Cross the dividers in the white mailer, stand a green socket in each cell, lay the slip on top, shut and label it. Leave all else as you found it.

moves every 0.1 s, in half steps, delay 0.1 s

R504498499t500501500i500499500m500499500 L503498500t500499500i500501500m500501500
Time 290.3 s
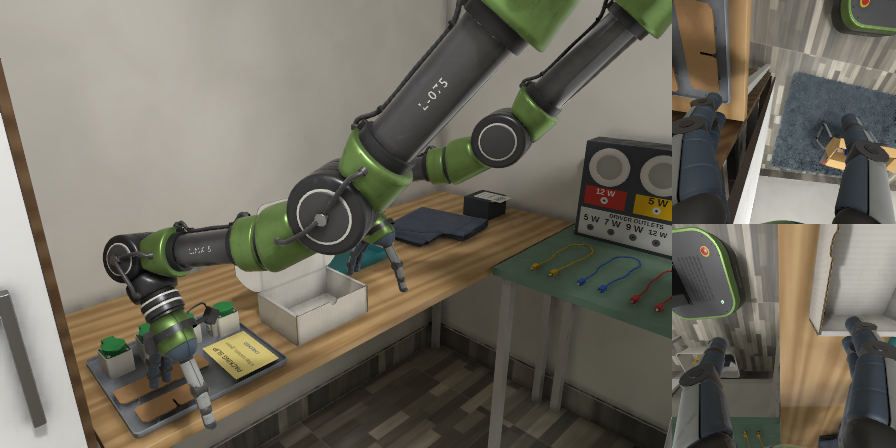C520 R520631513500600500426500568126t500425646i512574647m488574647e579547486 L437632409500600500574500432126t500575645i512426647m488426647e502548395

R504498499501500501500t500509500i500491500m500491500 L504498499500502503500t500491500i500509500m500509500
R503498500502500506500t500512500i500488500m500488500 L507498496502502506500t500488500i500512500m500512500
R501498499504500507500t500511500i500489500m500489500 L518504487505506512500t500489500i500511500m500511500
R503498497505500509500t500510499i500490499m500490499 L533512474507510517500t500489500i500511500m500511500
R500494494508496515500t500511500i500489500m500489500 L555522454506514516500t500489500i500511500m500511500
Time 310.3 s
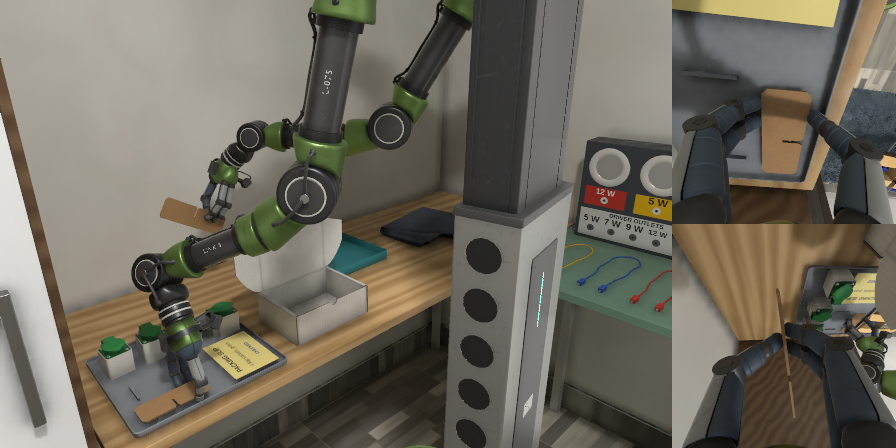C520 R415605551468585459576498435000t500492644i512507646m488507646e531550545 L425658449499600502566502425049t500535645i512469647m488469647e489560453

Lt500493499i500503499m500503499
L503500500t500489498i500505499m500505499
Lt500490498
L501488501
L501470501
L503446503
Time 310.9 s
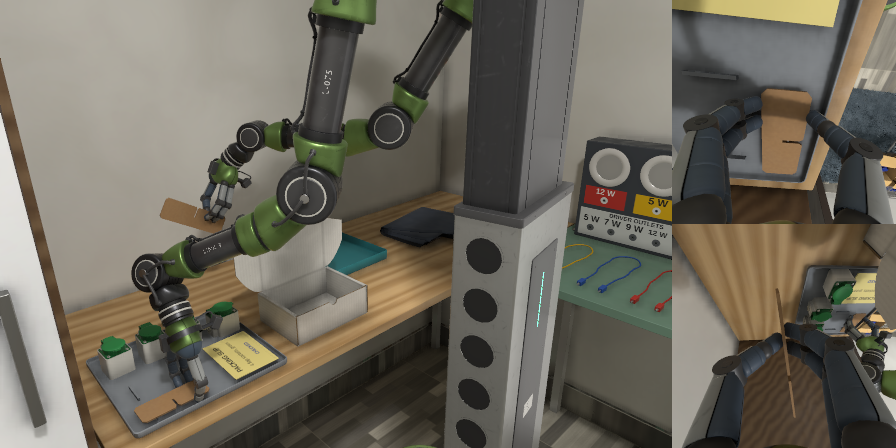C520 R415605551468585459576498435000t500492645i512507646m488507646e531550545 L425657449499600502566502425048t500533645i512469646m488469647e490560453

L504426504503502500500i500506499m500506499
L509412513506508500500
L515402526514518501500
L524398545523528501500
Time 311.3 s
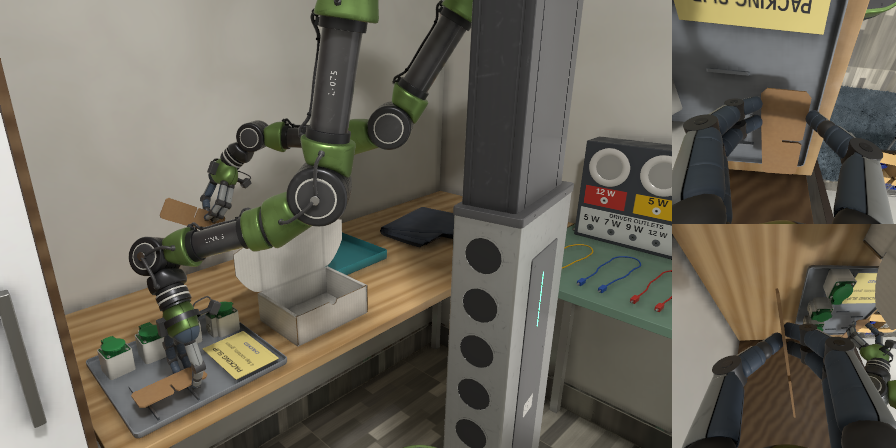C520 R415605551468585459576497435000t500492645i512507646m488507646e531550545 L425646451499600503565503424048t500533645i512468647m488469647e497561452

L530396564533538501500
L534394577538546501500
L535394584541550504500
L536394589541552507500
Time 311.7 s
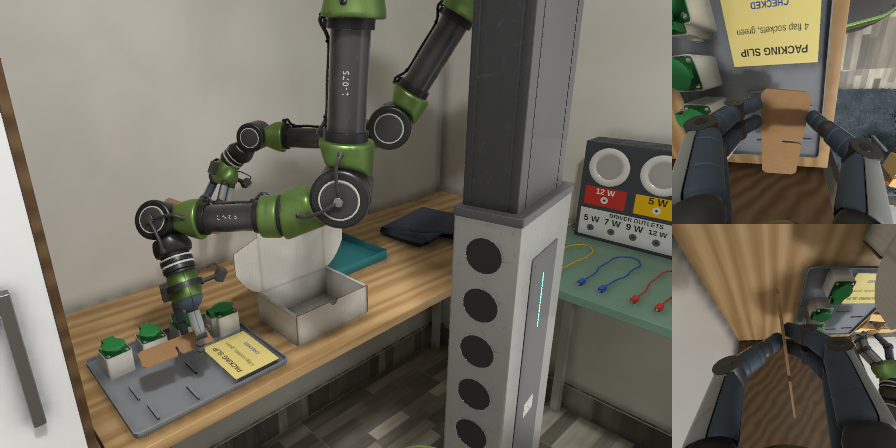C520 R415605551468585459576498435000t500492645i512507646m488507646e531550545 L429630461500598520548517414048t500533645i512468647m488469647e506562451

L537396590540552512500
L537396593540552512500
L535398594540552515500
L531400598539550514500
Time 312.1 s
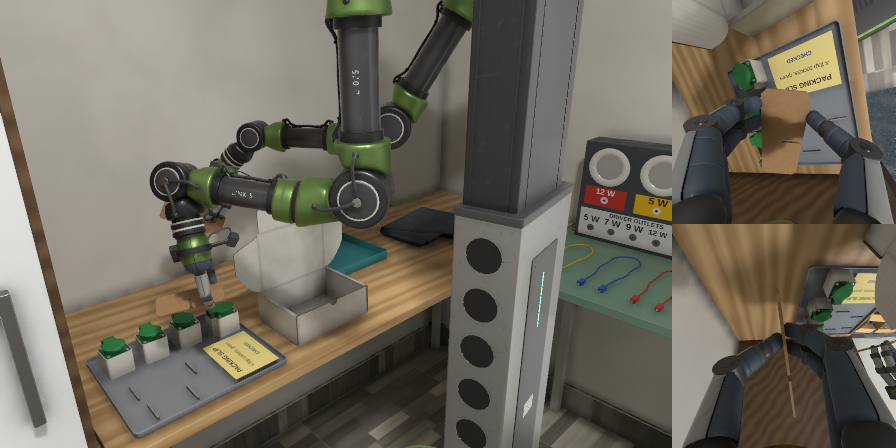C520 R415605551468585459576498435000t500492645i512507646m488507646e531550545 L434614476503592540521538410048t500533645i512468647m488469647e513561449

L527404599539548514500
L524406602539546514500
L519410606539546511500
L512416613539546508500
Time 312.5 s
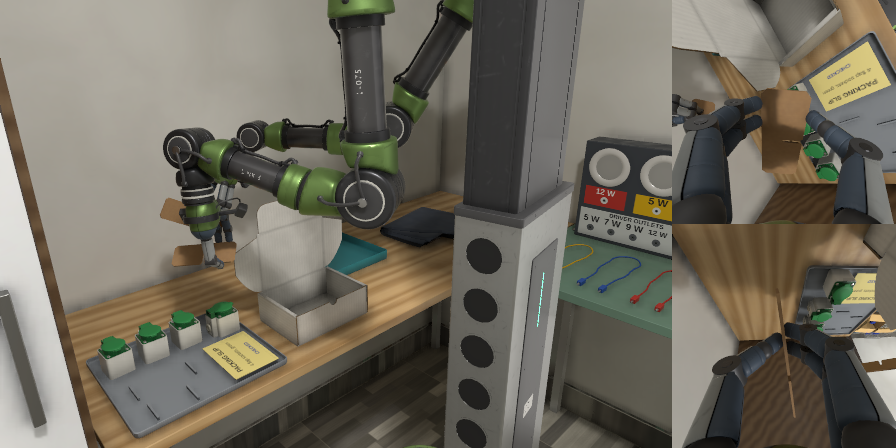C520 R415605551468585459576498435000t500492645i512507646m488507646e531549545 L438598492509582556495557418048t500533645i512468647m488469647e514561449

L503424618539546505500
L488436623537546499500
L473450626533546495500
L456468625526546487500
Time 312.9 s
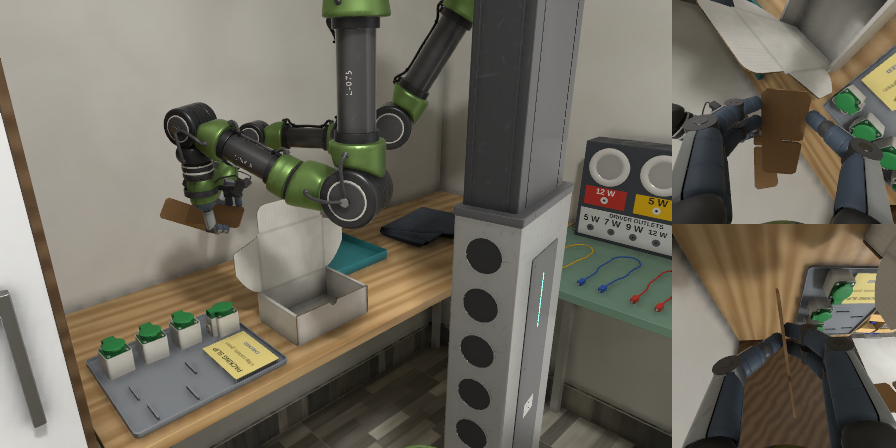C520 R415605551468585459576498434000t500492645i512507646m488507646e531550545 L438586511523570568474572435048t500533645i512468647m488469647e503562453

L442488621520546480500
L431504612517544480500
L426518603518538487500
L431522585519530494500
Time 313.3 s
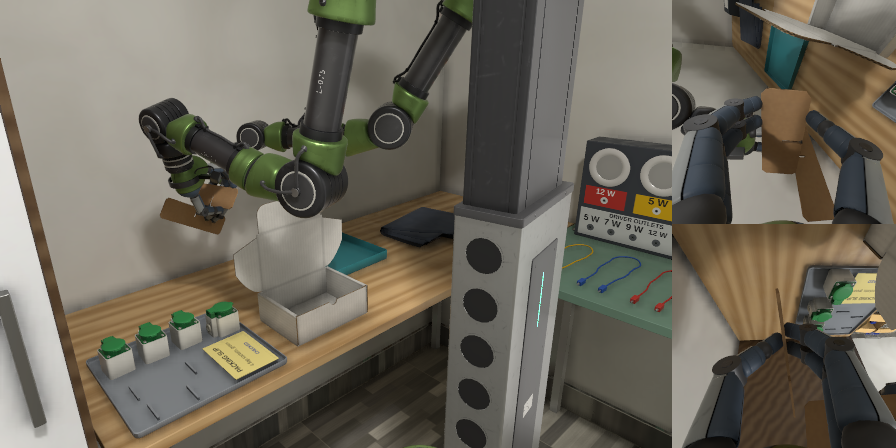C520 R415605551468585459575498434000t500492645i512507646m488507646e531550545 L429585530547558566467581451048t500533645i512468647m488469647e481557464

L447520563516520500500
L465514539511512501500
L482508522
L492504509
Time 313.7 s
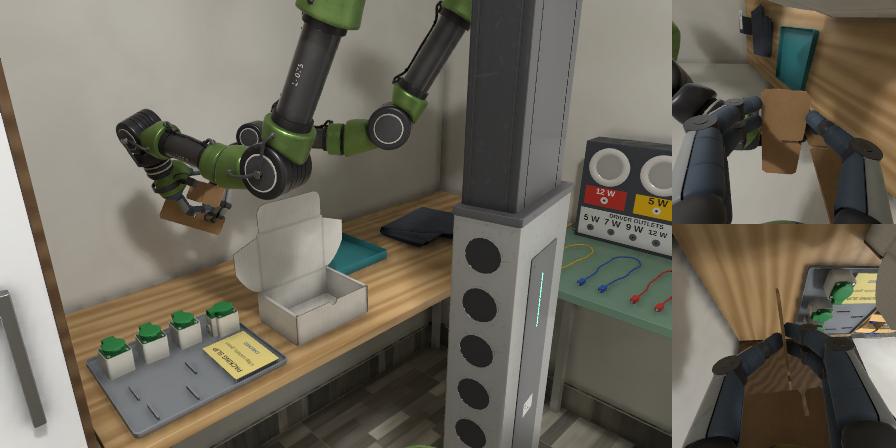C520 R415605551468585459576498434000t500492645i512507646m488507646e531550545 L420588540556552565464585463048t500533645i512468647m488469647e472553470

L497502505501500501500
hold
hold
hold
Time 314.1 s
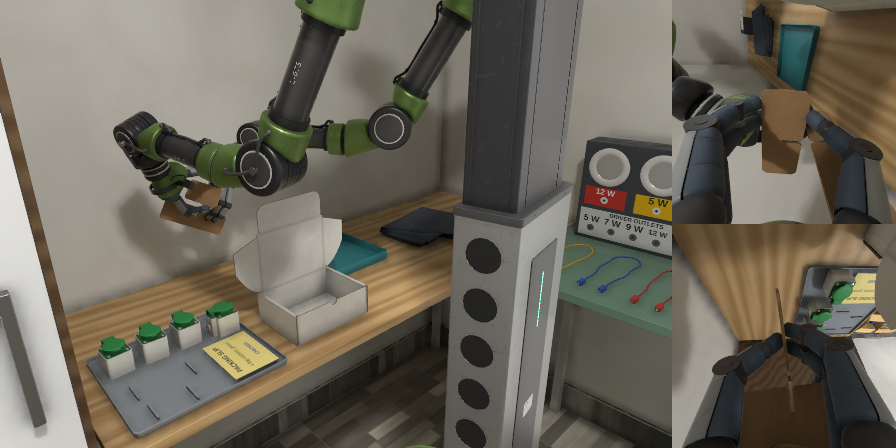C520 R415605551468585459576498435000t500492645i512507646m488507646e531550545 L419588541556551565463586464048t500533645i512468647m488469647e471553470

hold
L502504493503504500500
L499510487506506500500
L495514486
L494516487
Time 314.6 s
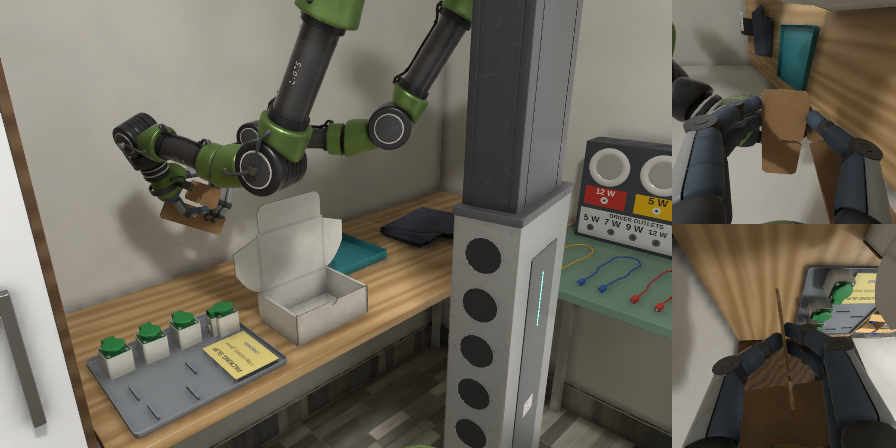C520 R415605551468585459576498435000t500492645i512507646m488507646e531550545 L419589540557550565463586466048t500533645i512468647m488469647e471553470

L494516490
L495518491
L494522490
L491526490
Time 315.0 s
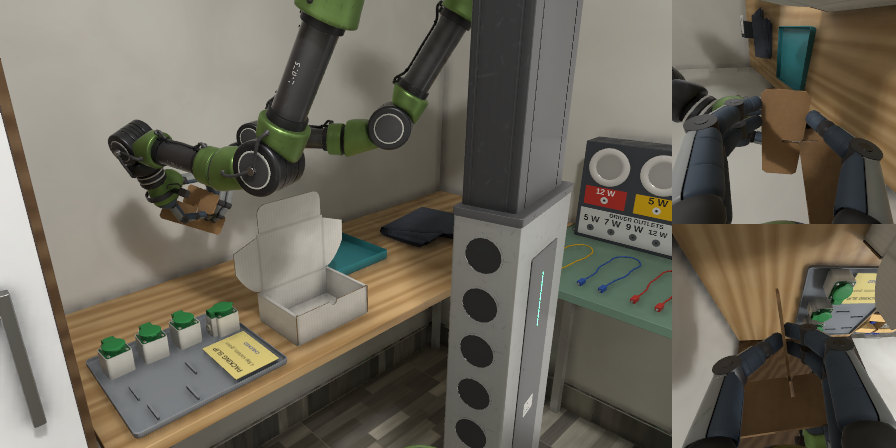C520 R415605551468585459576498435000t500492645i512507646m488507646e531550545 L417592538557550565462587467048t500533645i512468647m488469647e470553469

L489530488
L488532487
L488532487
L489528488
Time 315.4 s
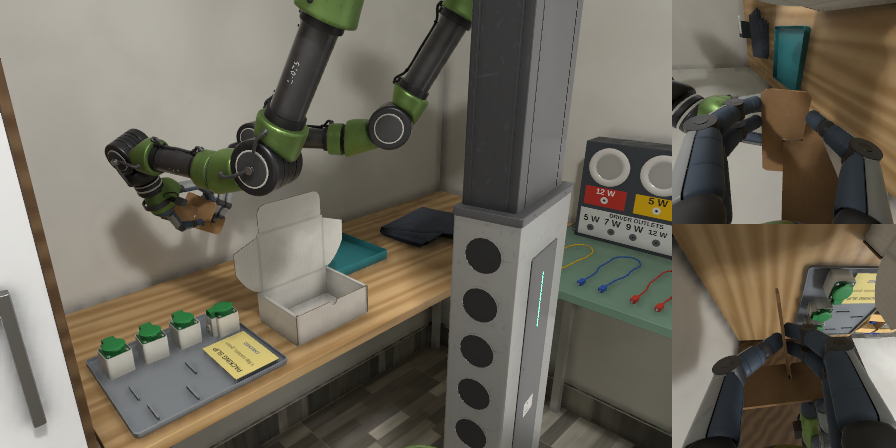C520 R415605551468585459576498435000t500492645i512507646m488507646e531550545 L415597536558550565462587467048t500533645i512468647m488469647e468552469

L492524488
L495518491
R503498500 L498510494
hold
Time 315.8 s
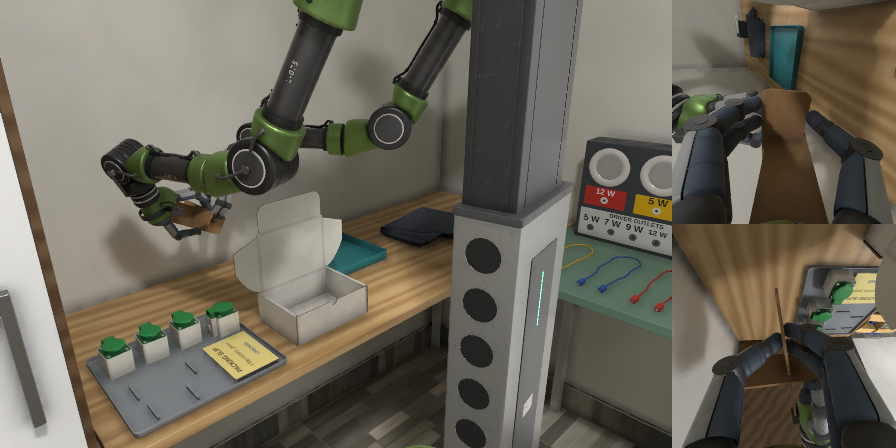C520 R415605551468585459576498435000t500492645i512507646m488507646e531550545 L414601534558550565462587467048t500533645i512468647m488469647e467551469

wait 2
Lt500494499i500505499m500505499
Lt500498500i500502500m500502500
Lt500501500i500499500m500499500
Lt500502500i500498500m500498500
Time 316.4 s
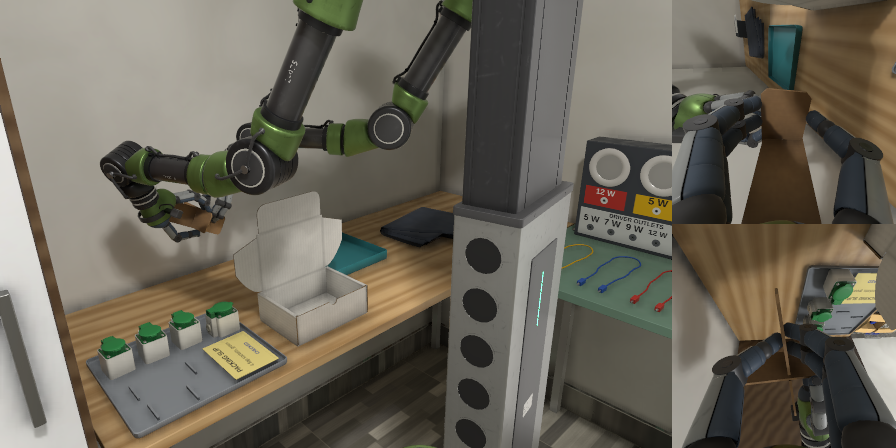C520 R415605551468585459576498435000t500492645i512507646m488507646e531550545 L413601534557550565462586467049t500534645i512468647m488468647e467551469

Lt500503500i500497500m500497500
Lt500504500i500496500m500496500
Lt500506500i500493500m500493500
Rt500512494i500489495m500486493 Lt500505500
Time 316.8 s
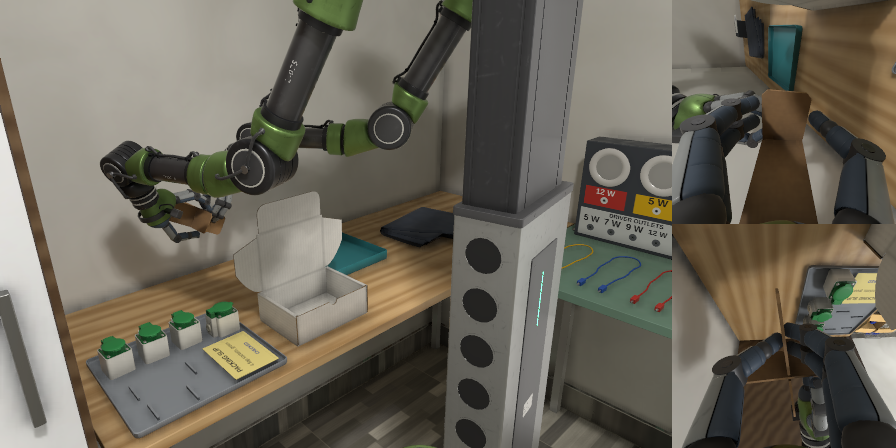C520 R415605551468585459576498435000t500492645i512507646m488507646e531550545 L413602534557550565462586467058t500538645i512463647m488464647e467551469

Lt500504500
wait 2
Li500499500
L501496499
L491488487
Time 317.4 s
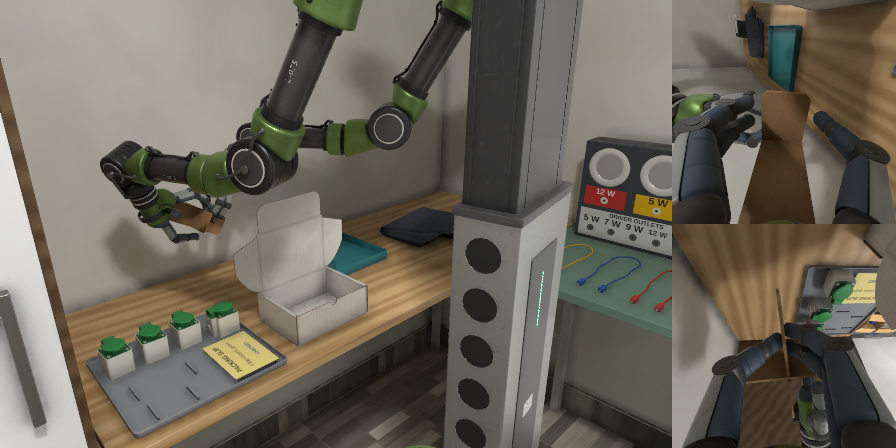C520 R415605551468585459576498435000t500492645i512507646m488507646e531550545 L413601534557550565462586467065t500542645i512459647m488460647e467551469

L479478473
L466468458
L459464448
L449466433
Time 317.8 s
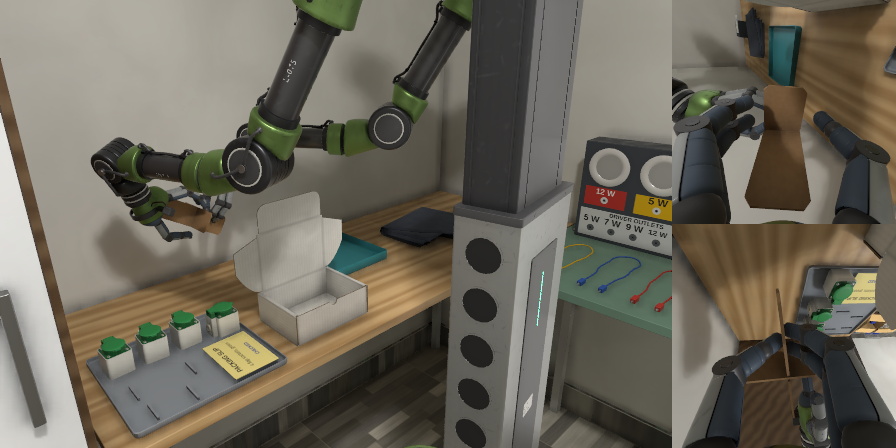C520 R415605551468585459576498435000t500492645i512507646m488507646e531550545 L409598529557550565462586467065t500542645i512459647m488460647e464550467

R506496500 L442470420t500497500i500503500m500502500
R518482503501500499500 L443476412497488497500t500496500m500503500
R532464506503502497500 L453484414496474496500t500498500m500502500
R556436509506502495500 L477492435494452490500t500496500i500503500m500503500
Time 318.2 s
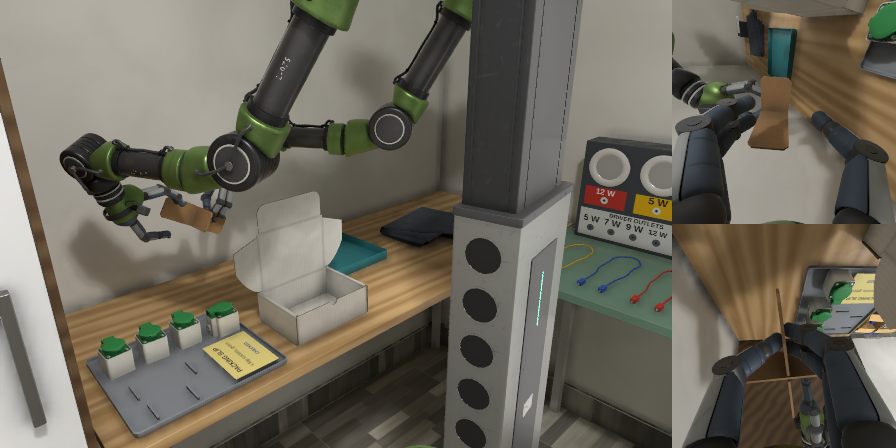C520 R416603552468586460575497434000t500492645i512507646m488507646e533551545 L399594516555550567465587464060t500539645i512462647m488462647e460548463

R574412512508504491500 L501500459492434488500t500500501i500501500m500501500
R590396514509504489500 L521506479492422485500
R597388516509504489500 L529508490491416484500t500501500i500499500m500499500
R603388510511504488500 L532510493494414481500
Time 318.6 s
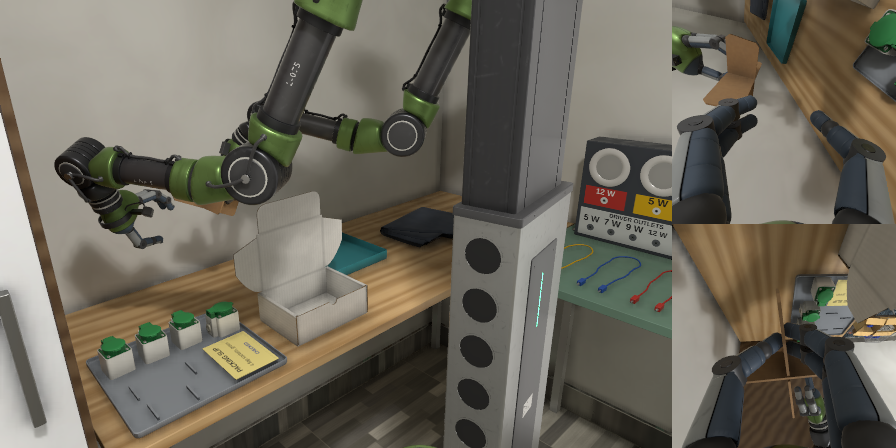C520 R429588554471589465574497433000t500492645i512507646m488507646e541555544 L400595511529550582488587451059t500539646i512463647m488463647e471555458

R608394501512504487500 L529512496494414481500
R616410483512504484500 L529514496497414481500
R625426466514504482500 L529514496498414480500
R631448448514504482500 L531514496500414479500
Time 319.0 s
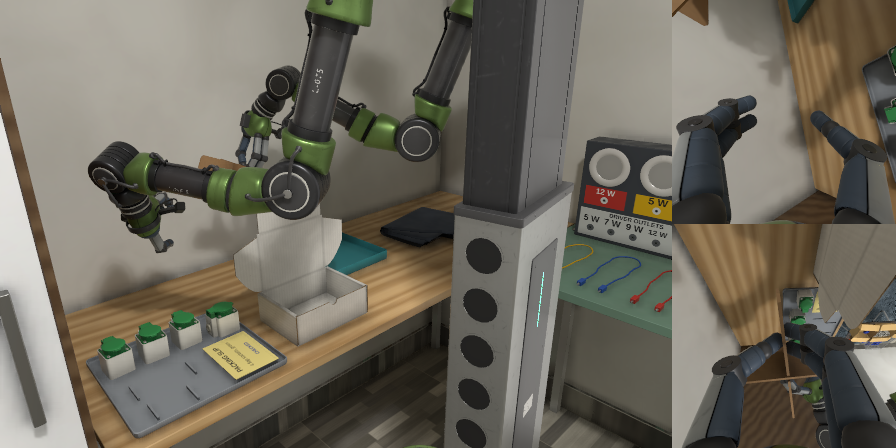C520 R446574553477593472572497430000t500492645i512507646m488507646e549557541 L403597511494551586520585451060t500539645i512462647m488462647e487560455

R633466433515504481500 L531514496501414477500
R631480424515506481500 L533514498503412476500
R630486420515506481500 L531516499504412475500
R628492418515506481500 L530518500504410475500
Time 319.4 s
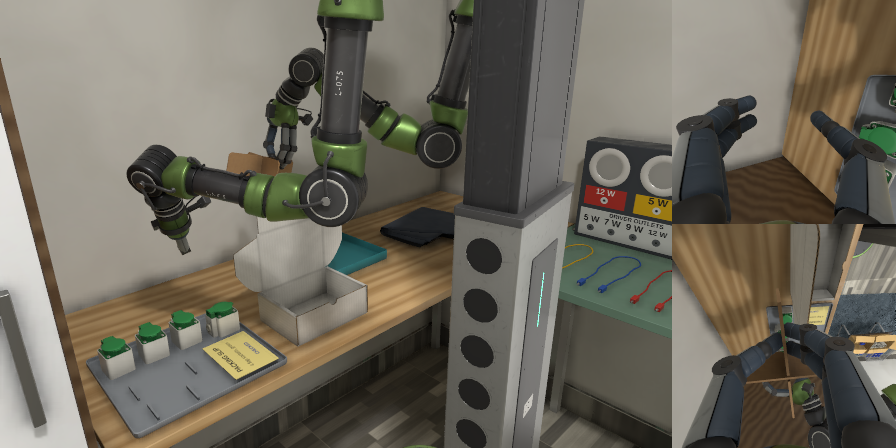C520 R467569542485597481569496428000t500492645i512507646m488507646e560560537 L407599510462553576550581469060t500539645i512462647m488462647e503562452

R628498418515506481500 L527520500506410473500
R621520422515504481500 L527520500507410472500
R611546429514504482500 L528522499510410472500
R584584444511504485500 L528524499512410471500
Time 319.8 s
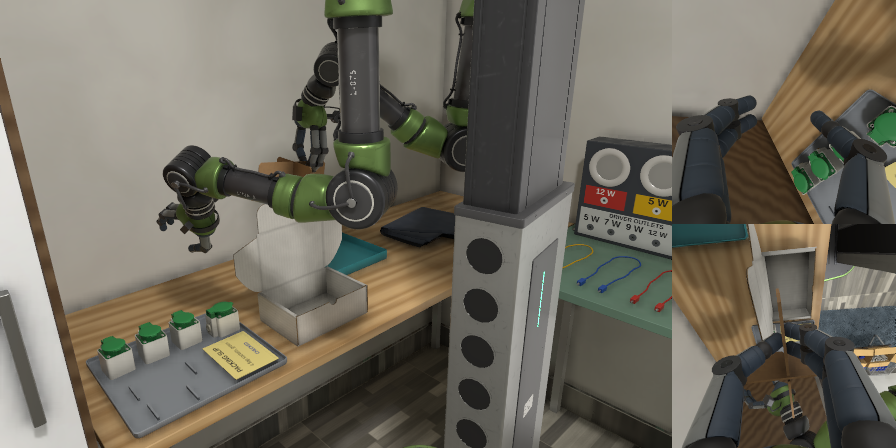C520 R486571530494599489567496426000t500492645i512507646m488507646e573562536 L410603510438558552569572502060t500539645i512462647m488462647e513561449

R558614462509502489500 L527526500513410470500
R532636479506502492500 L527528500515410468500
R518646490 L525528502516410467500
R510648494502502496500 L525530502519408464500
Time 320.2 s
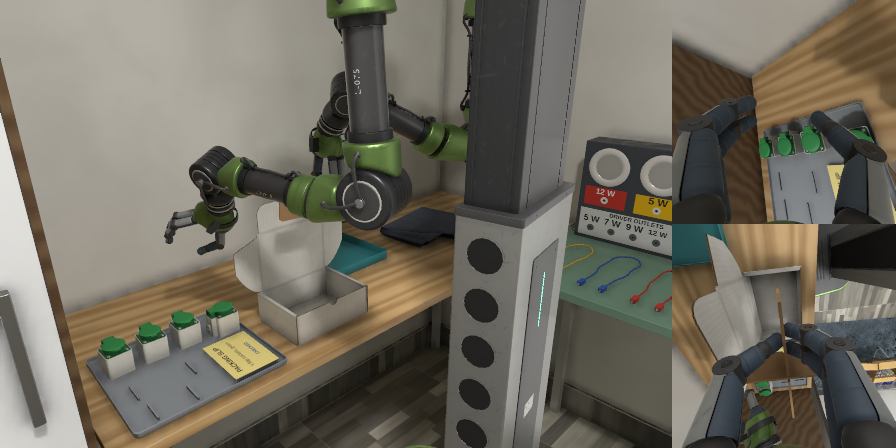C520 R493590526499600494565496424000t500492645i512507646m488507646e584561538 L414607509429567524570559542060t500539645i512462647m488462647e516561446

R506648495 L524532500521408463500
R506646495501500499500 L524534500522408462500
R506638495501500499500 L523536499522410462500
R507616496 L523536499524410460500
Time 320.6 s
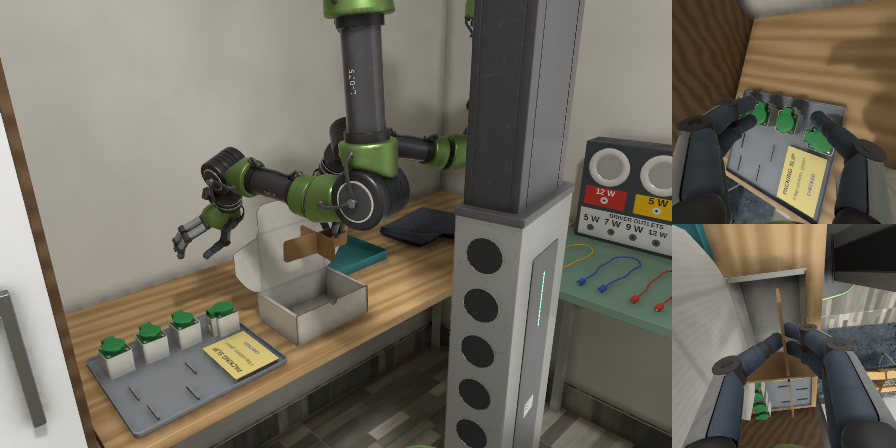C520 R493614525501600495565496424000t500492645i512507646m488507646e587561540 L417613509439579498549539578060t500539645i512462647m488462647e513561446

R506588498501500499500 L523538499525410459500
R503554497 L523538499528412459500
R501528499 L521540497528412459500
L522542494529414458500
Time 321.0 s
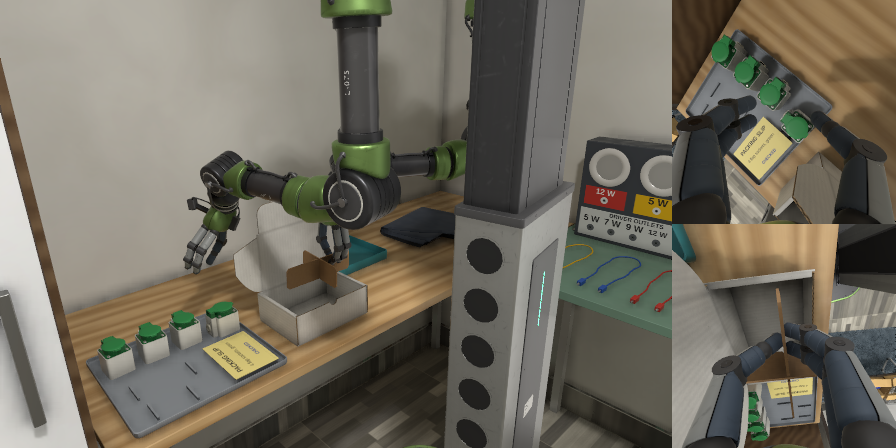C520 R494625525501600495565496424000t500492645i512507646m488507646e587561539 L421620508462592486512520597060t500539645i512462647m488462647e510562449

L522542494531416457500
L522542494532416458500
L519542494534418457500
L519542494532422458500
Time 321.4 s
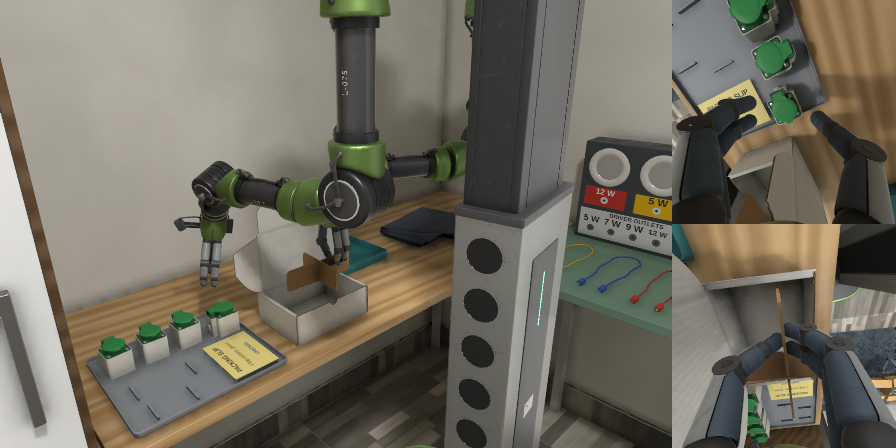C520 R494626525501600495565496424000t500492645i512507646m488507646e587561540 L425627508490599492470505595060t500539645i512462647m488462647e508562450

L517538493532430461500
L516532494525444467500
L512522495520460477500
L509512498512476487500
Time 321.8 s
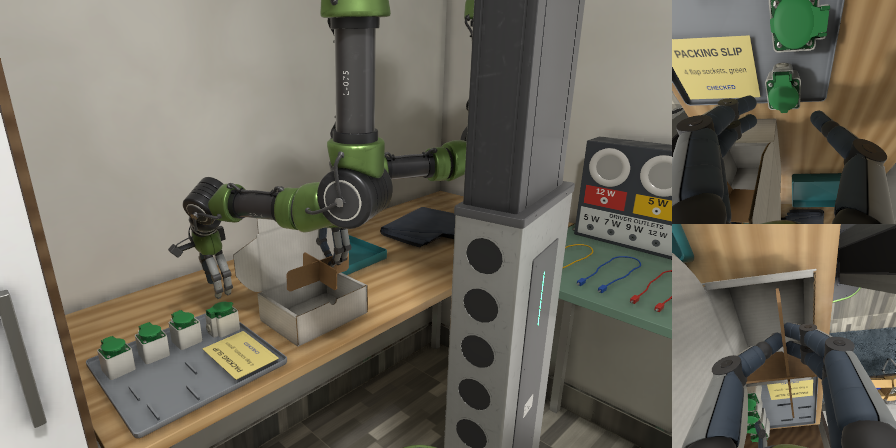C520 R494626525501600495565496424000t500492645i512507646m488507646e587561539 L427632507510599507440500580060t500539645i512462647m488462647e508562450

L506506498
L504502499503494497500
hold
hold
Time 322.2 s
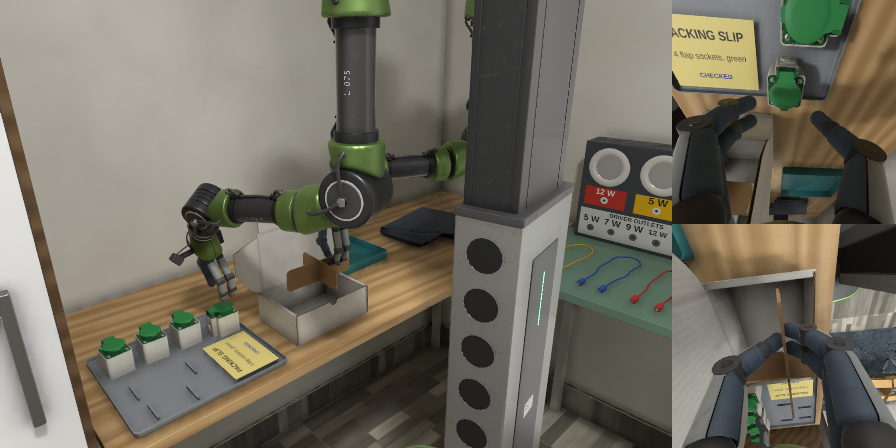C520 R494626525501600495565496424000t500492645i512507646m488507646e587561539 L428633507513599511435500576060t500539645i512462647m488462647e508562450

hold
hold
hold
R503500497 L501498499
L500498497
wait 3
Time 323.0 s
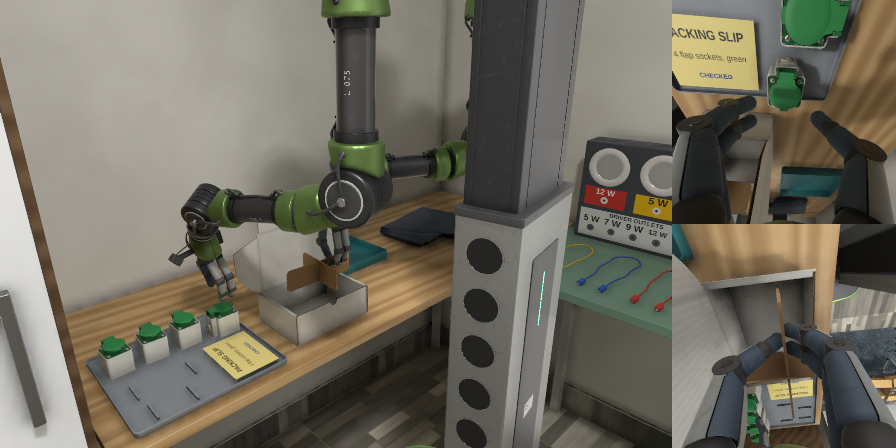C520 R494626525501600495565496424000t500492645i512507646m488507646e587561540 L427633507513599511435500576060t500539645i512462647m488462647e508562450

R491510511
R480524520499500499500
R476540524497500497500
R479554521
R488564513
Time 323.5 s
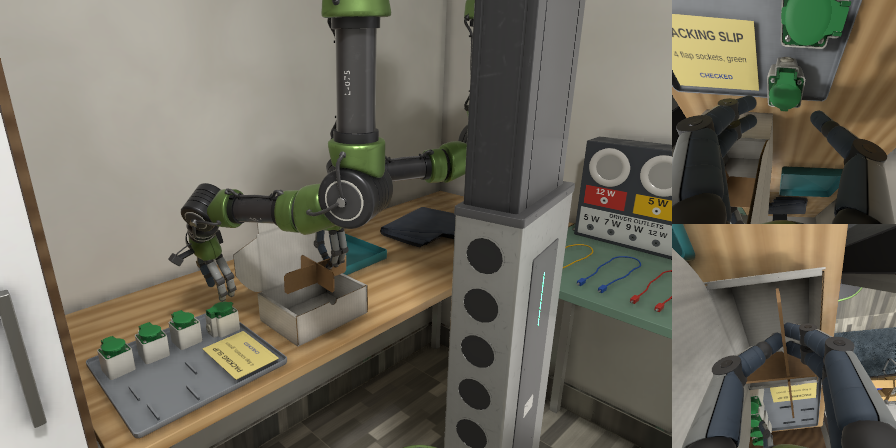C520 R491630527502600494565494424000t500492645i512507646m488507646e584561538 L427633507513599511435500576060t500539645i512462647m488462647e508562450

R495572507
R500574503
R503574500
R503564500
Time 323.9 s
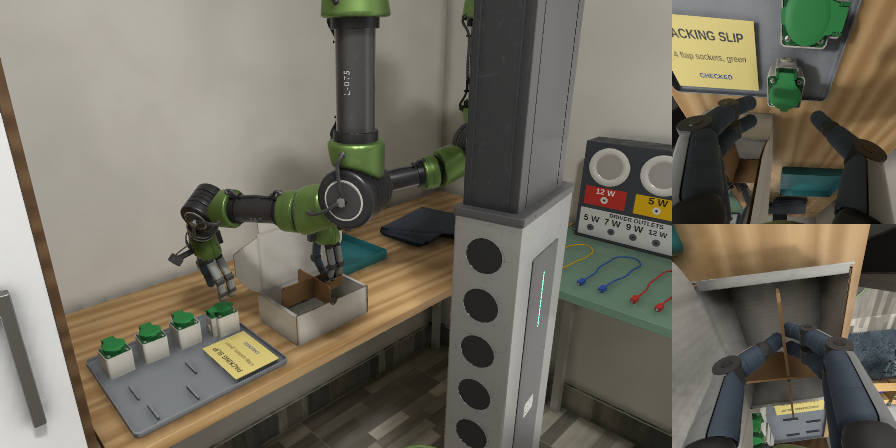C520 R490641529503600494565494424000t500492645i512507646m488507646e580562537 L427633507513599511435500576060t500539645i512462647m488462647e508562450

R501550499
R501538499
R501530499
R503520500
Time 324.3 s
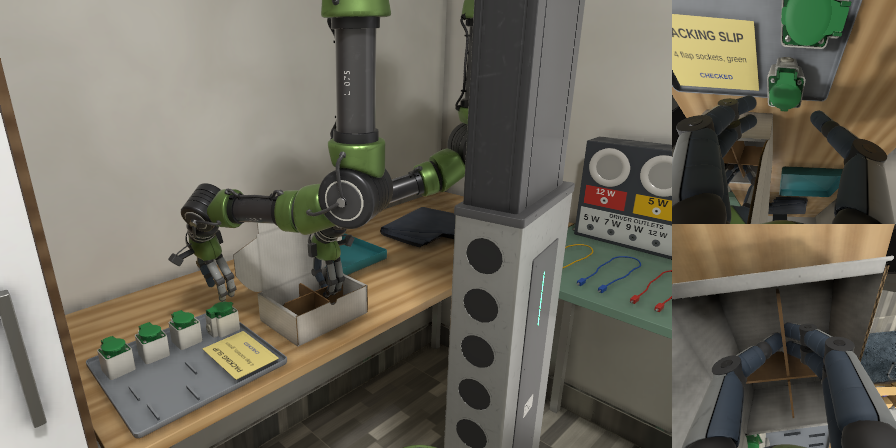C520 R490650529503600494565494424000t500492645i512507646m488507646e578562537 L427633507513599511435500576060t500539645i512462647m488462647e508562450

hold
hold
hold
hold
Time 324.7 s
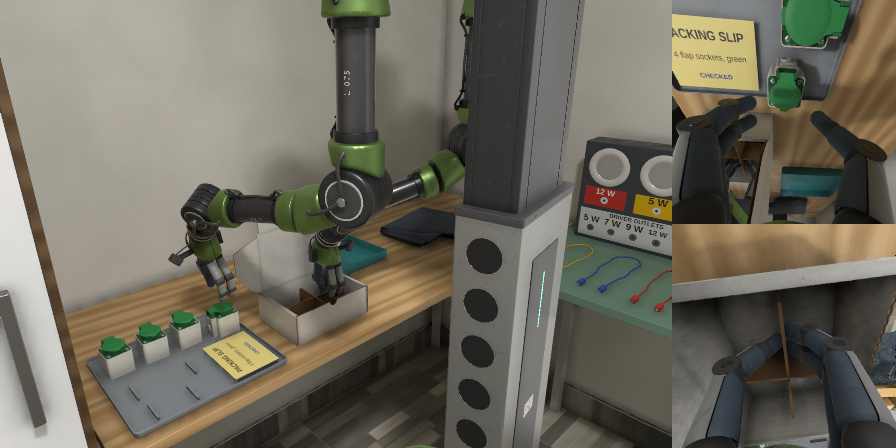C520 R490652529503600494565494424000t500492645i512507646m488507646e578562537 L427633507513599511435500576060t500539645i512462647m488462647e508562450

Rt500506498i500494498m500493497 L503518503499498499500t500501500
Rt500499500i500499500m500499500 L504538504499496499500
Rt500499500i500501500m500502500 L504554504
R501496499t500498500i500503500m500503500 L503558503500496500500
R501476499t500497500i500504500m500504500 L501556501
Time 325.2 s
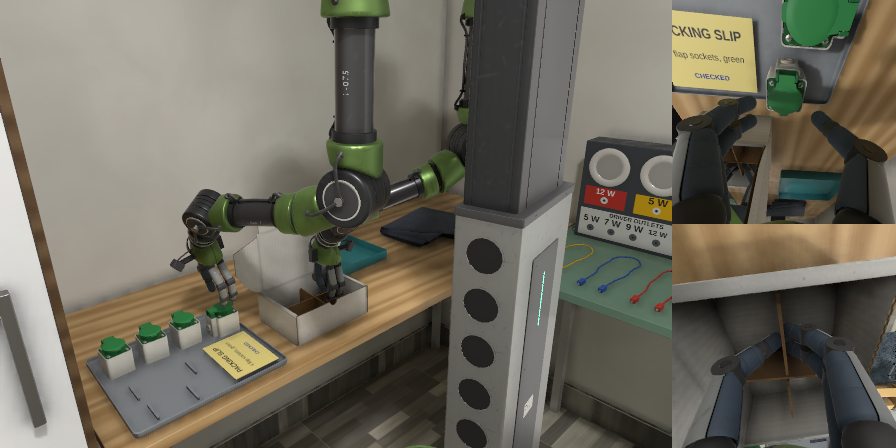C520 R490652529503600494565494424001t500490645i512508646m488509646e578562537 L428639507513599511434501575060t500539645i512462647m488462647e506562451

R501450499t500495500i500506500m500505500 L503552500
R501420499 L503544500
R501400499t500497500m500503500 L504534499t500496500i500504500m500504500
R503400500i500502500m500502500 L501522499t500488500i500512500m500512500
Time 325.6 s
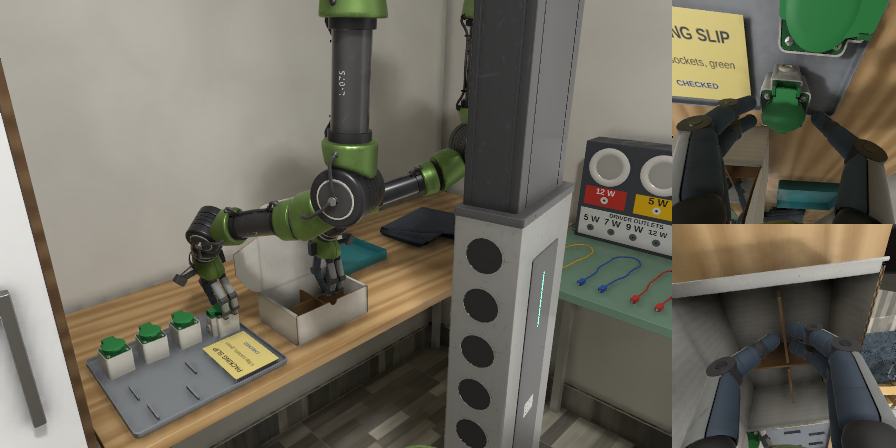C520 R490644529502600494565494424011t500485645i512513646m488513646e581562537 L428647508513599511433501575060t500539645i512462647m488462647e504562452

R503414500 Lt500495500i500504500m500504500
R503444500t500499500 Lt500494499i500505499m500505499
L501504499t500485496i500511497m500512497
Lt500475492i500519495m500519495
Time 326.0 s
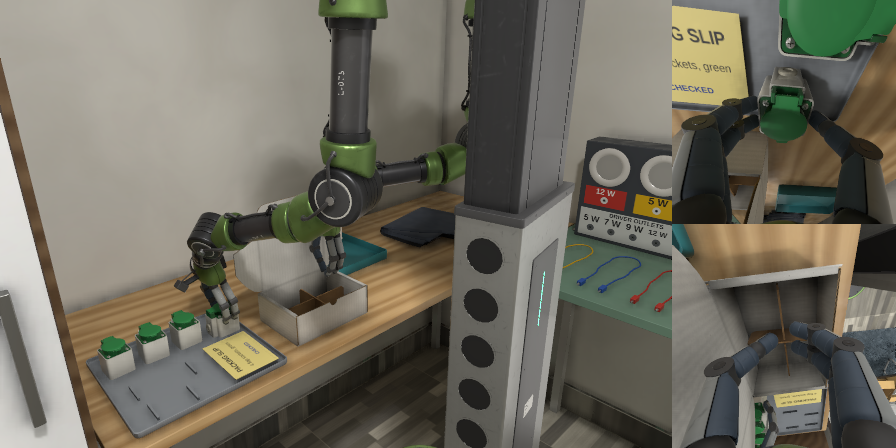C520 R490631529502600494565494424013t500484645i512515646m488515646e583561538 L428649508513599511433500574051t500535645i512466647m488466647e504562452

Lt500475492i500519495m500520495
R501498499 Lt500474492i500522495m500522495
hold
R510488502497506500500t500491500i500509500m500509500 L501488499
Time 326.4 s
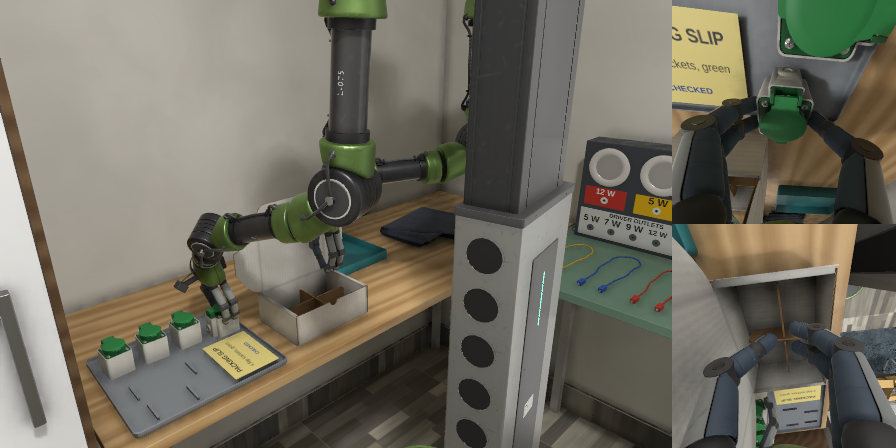C520 R490630529503600494565494424014t500484645i512515646m488515646e583561538 L428650508513599511433501574049t500533645i512467646m488467646e503562453

R521470508493516501500t500483500i500518500m500518500 L501468499
R537442518489532502500t500476500i500525500m500525500 L503438500
R555416526484548503500t500473500i500527500m500527500 L503408500
R572396535480560504500t500472500i500528500m500528500 L505396493497504503500
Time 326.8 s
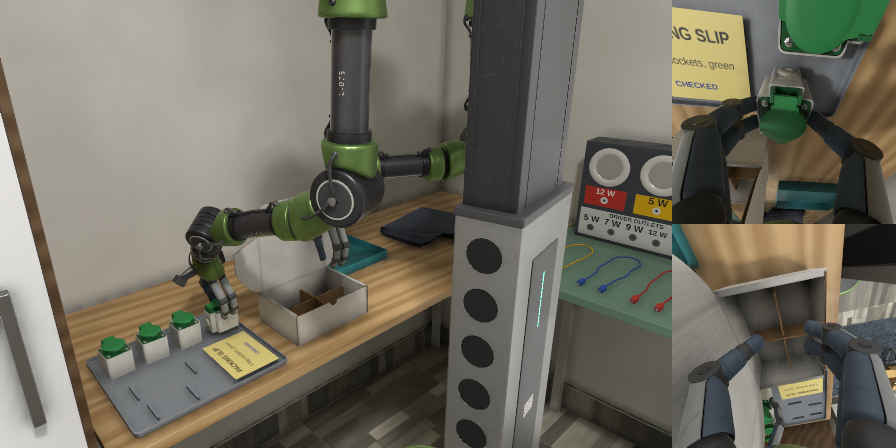C520 R494623531501599489554490417060t500461646i512538647m488538647e588561539 L427642508513599511433500575049t500533645i512467646m488467647e506562451

R582386545478568506500t500475500i500526500m500526500 L505400482491512508500
R588384551477572507500t500480500i500520500m500520500 L506418465482526516500
R588386561477574507500i500512499m500512499 L508444445470542524500
R585392569475574508500 L506462431463554530500
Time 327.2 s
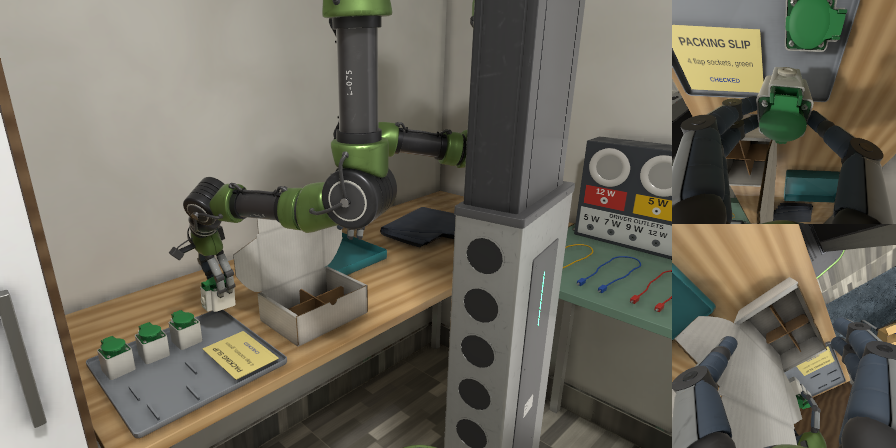C520 R506605538490597478520480404114t500433646i512565647m488565647e601558537 L428629503507600502442502581049t500533645i512467646m488467647e511562449

R582400580477574510500 L505470421457564533500
R574414587478572511500i500501500m500501500 L501468419454568535500
R565430592481568512500 L499464423453572534500
R557444594482564510500 L494460430453574534500
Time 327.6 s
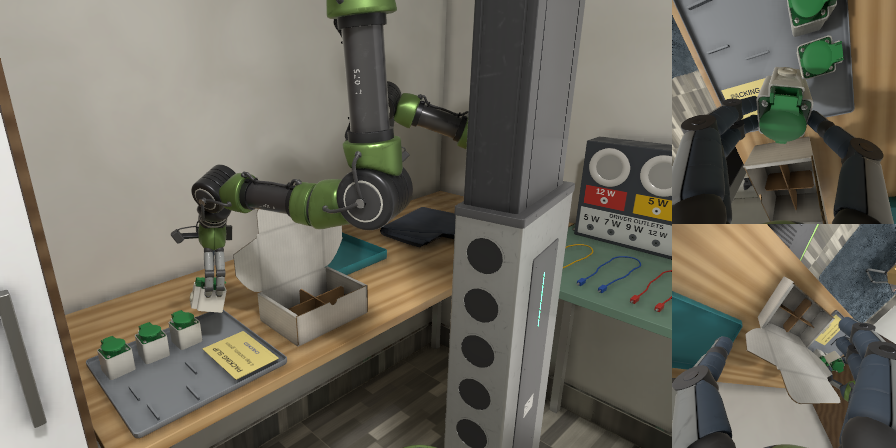C520 R518591551474593472484468407118t500432646i512567646m488567646e609555527 L428624490485597480472516595049t500533645i512467646m488467647e518561445

R547458598484560512500 L492456437453576531500
R539468604485558510500 L491454444451578530500
R534478611487558512500 L489452454450580528500
R531488622485560513500 L488452462452580527500
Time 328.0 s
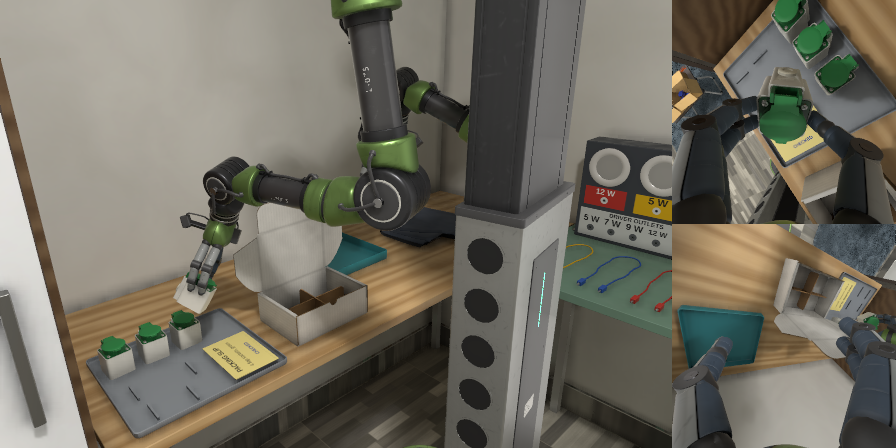C520 R524585568460588475458458420118t500432646i512567647m488567647e602556515 L426617481458585468508539592049t500533645i512467646m488467647e524559442

R529498635486562515500 L489452472450582525500
R527506645486562518500 L491452481450584523500
R525516649488562516500 L494454490449586521500
R522522649489562518500 L494458500446588518500
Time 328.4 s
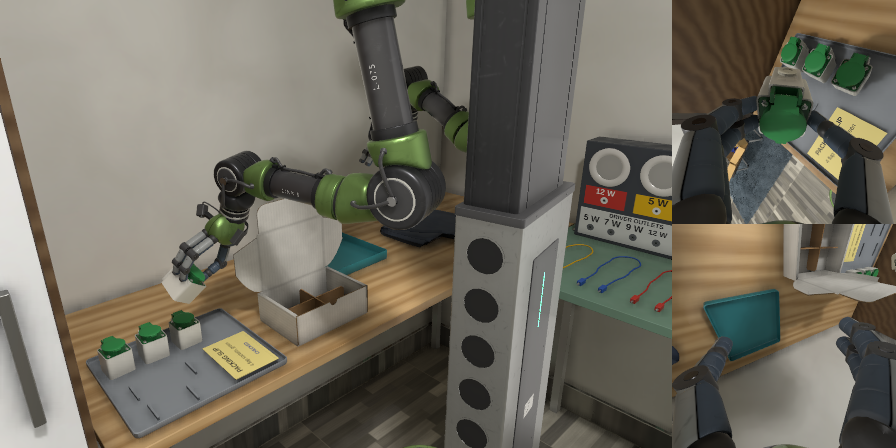C520 R527585590445582483439447442118t500432646i512567647m488567647e587559518 L424609477434569472538564567049t500533645i512467646m488467647e529558438

R521526644491560516500 L497464508447590515500
R518526629492554515500 L500472516447590512500
R515524604494544514500 L504478520446592508500
R513518572497532508500 L508488525444592507500
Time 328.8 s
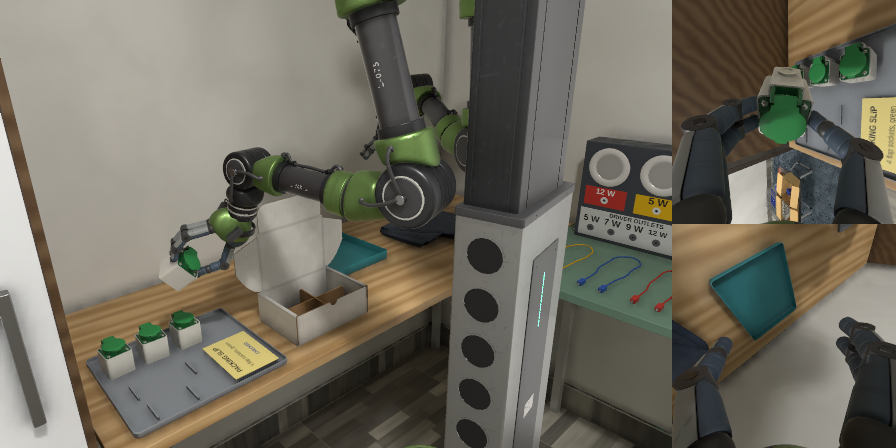C520 R530589611435576497430438465118t500432646i512567647m488567647e579561528 L423604479419558490555581521049t500533645i512467646m488467647e532557435

L511496530445592504500
L517506531443592499500
R503500503501504501500 L519514531444592497500
L522524528442590492500
